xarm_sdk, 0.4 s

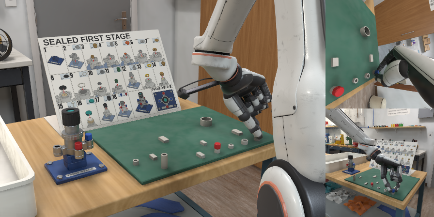R 459 -406 39, -41 -33 -85, 63 -78 1, 0, tips 22 51 175, 23 82 176, 9 62 94, -14 58 83, -30 58 75. Base. Camera -97 340 406, 75 -57 -32, -61 -79 0
arm.set_servo_cartesian([458.7, -405.9, 39.0, 179.6, 31.7, 38.5])
arm.set_gripper_position(0)
arm.move_thumb(22.0, 51.5, 175.1)
arm.move_index(23.0, 82.2, 176.4)
arm.move_middle(9.4, 62.4, 93.6)
arm.move_ring(-13.7, 58.4, 82.8)
arm.move_little(-30.3, 58.2, 74.9)
base.move(0.0, 0.0, 0.0)

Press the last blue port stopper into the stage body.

arm.set_servo_cartesian([459.2, -404.5, 61.7, 179.6, 31.8, 38.5])
arm.move_thumb(23.1, 64.0, 171.1)
arm.move_index(24.8, 70.8, 172.4)
arm.move_middle(9.4, 62.9, 89.4)
arm.move_ring(-14.4, 60.0, 79.9)
arm.move_little(-30.2, 58.9, 72.9)
base.move(0.0, 0.1, 0.0)
